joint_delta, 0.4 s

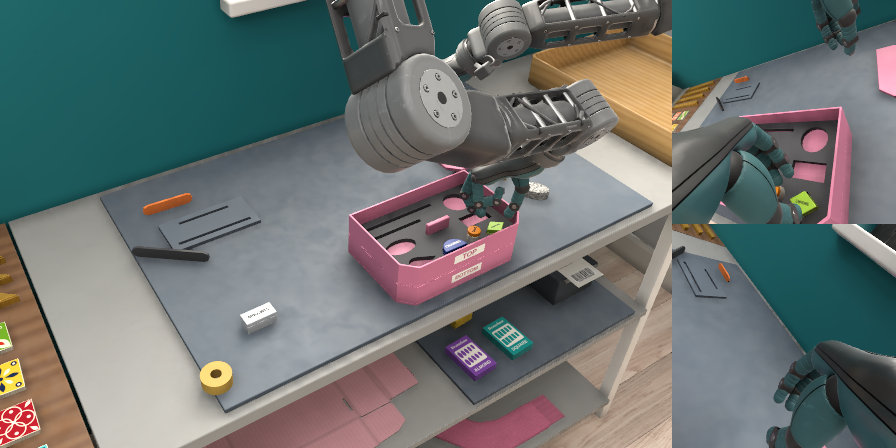R joints -24 35 -59 126 -28 -55 42, 160 -27 887, 0 0 -100, 85 53 0, 25, tips 15 26 124, 23 66 125, 6 67 125, -10 40 66. L joints -50 15 -70 101 -72 -90 125, -74 16 866, -4 -7 -100, -76 -65 7, 27, tips 15 -25 124, 23 -68 125, 6 -67 125, -10 -40 64. Torso joints 532. Base. Camera -688 683 1560, 66 -40 -64, -52 -86 0

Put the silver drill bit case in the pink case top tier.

R500499500499500500500501t500500500i500500501m500500500r500500500 L493550484565495485467512t500506500i500494500m500493500r500500502 B500500500
